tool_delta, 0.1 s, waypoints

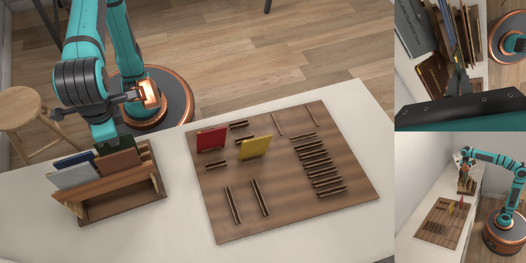R -220 648 355, 0 100 0, -34 0 94, 6. Base. Camera 930, -1 86 50, 100 1 0

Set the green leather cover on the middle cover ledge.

R501498512500500500494 B500500500
